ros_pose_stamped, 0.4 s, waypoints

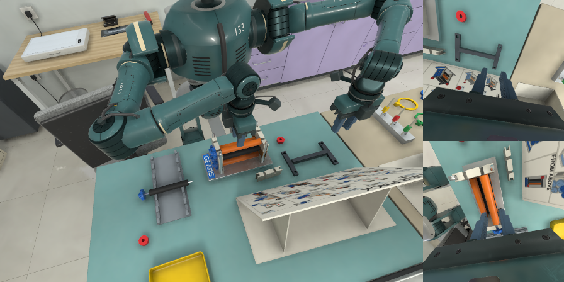R 343 -30 164, -1 -1 -100, 100 -7 -1, 27. L 410 281 152, 0 0 -100, 7 100 0, 28. Base. Camera 690 -193 661, -59 14 -80, 32 95 -7
right_pose: {position: {x: 0.3433, y: -0.0298, z: 0.1641}, orientation: {x: 0.730, y: 0.683, z: -0.007, w: 0.002}}
right_gripper: {position: 0.0268}
left_pose: {position: {x: 0.4100, y: 0.2806, z: 0.1520}, orientation: {x: 0.034, y: 0.999, z: 0.002, w: 0.001}}
left_gripper: {position: 0.0284}
base: {forward: 0.0000, left: 0.0000, turn_left: 0.000}

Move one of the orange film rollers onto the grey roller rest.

right_pose: {position: {x: 0.3423, y: 0.0054, z: 0.1612}, orientation: {x: 0.730, y: 0.683, z: -0.004, w: 0.001}}
left_pose: {position: {x: 0.4099, y: 0.2803, z: 0.1522}, orientation: {x: 0.034, y: 0.999, z: 0.001, w: 0.001}}
base: {forward: -0.0002, left: 0.0002, turn_left: 0.000}
